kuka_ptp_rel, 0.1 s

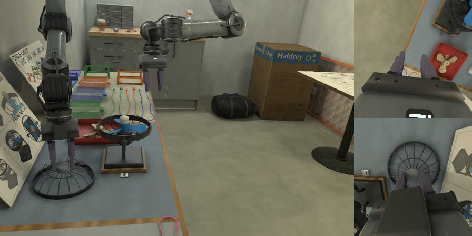R joints 13 -2 -12 63 -3 -63 -1, 524 -142 60, 21 6 -98, 27 -96 0, 37. L joints -3 38 -60 128 -44 -90 -53, 193 122 190, 26 8 -96, 28 -96 0, 43. Torso joints 663. Base. Camera 1273 64 514, -92 13 -38, 11 99 7

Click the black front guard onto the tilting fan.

R: PTP_REL {A1 -0.40, A2 0.06, A3 0.06, A4 1.56, A5 -0.09, A6 -1.16, A7 0.03}
R: GRIP(27.5)
